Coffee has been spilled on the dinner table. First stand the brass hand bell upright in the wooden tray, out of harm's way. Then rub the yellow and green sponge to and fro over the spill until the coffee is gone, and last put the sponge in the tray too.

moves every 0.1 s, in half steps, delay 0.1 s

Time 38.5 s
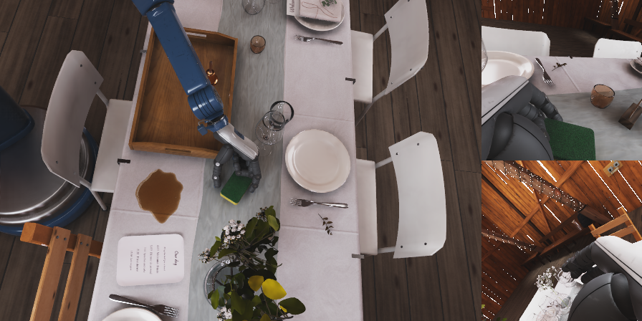C569 R406674232598518513514498401136t521485675i530648677m506649678r482650673l460647646e261733292 L525771329493572431401500511057t522488677i522380678m509438605r486443594l470445585e441692462

hold
Lt500496500i500504500
Lt500493500i500508500
Lt500490500i500511500
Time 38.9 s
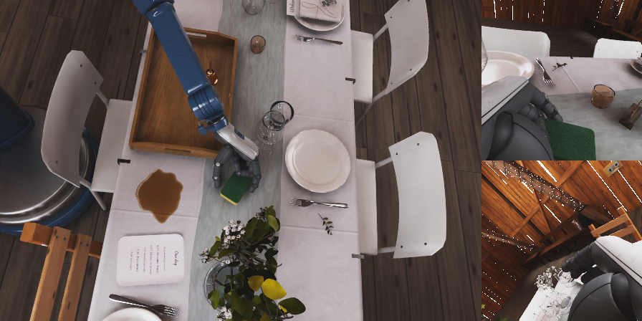C569 R406674232598518513514498401136t521485675i530648677m506649678r482650673l460647646e261733292 L525771329493572431401500510055t522486677i522382678m509438605r486443594l470445585e441692462

Lt500489500i500511500
Lt499489500i499511500
Lt500490500i500511500
Lt500490500i500512500
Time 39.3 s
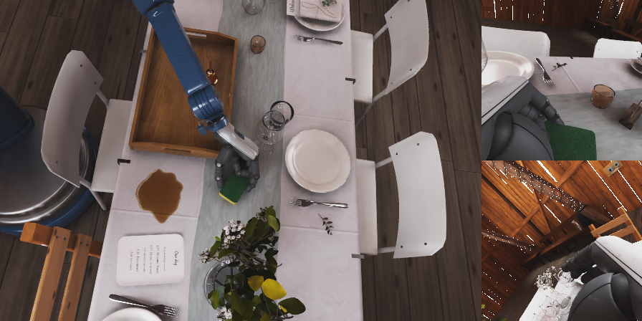C569 R406674232598518513514498401136t521485675i530648677m506649678r482650673l460647646e261733292 L525771329493572431401500510039t521476677i521393678m509439605r486443594l470445585e441692462

Lt500500499i500502500l500500499
Lt500488498i501513498m500499498r500500498l500500498
Lt501476495i503524494m500500495r500500496l501500496
Lt502467493i504532492r500500496l501499496
